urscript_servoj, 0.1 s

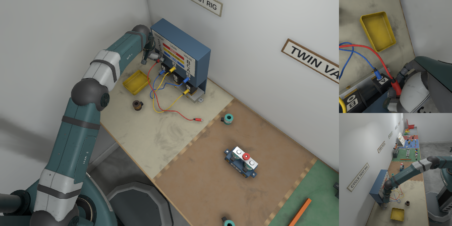R joints -28 63 48 46 -80, 721 324 1012, 47 -42 -78, -6 86 -50, 10, tips 20 29 106, 19 65 108, 6 44 64. Torso joints 727. Camera 322 -241 1803, 26 37 -89, 72 -69 -8
servoj([-0.4974, 1.1012, 0.8421, 0.7995, -1.3946])
rq_move(228)
set_thumb([0.020, 0.029, 0.106])
set_index([0.019, 0.065, 0.108])
set_middle([0.006, 0.044, 0.064])
set_torso([0.727])

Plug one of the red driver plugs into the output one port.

rq_move(208)
set_thumb([0.017, 0.024, 0.106])
set_index([0.017, 0.070, 0.107])
set_middle([0.006, 0.043, 0.071])
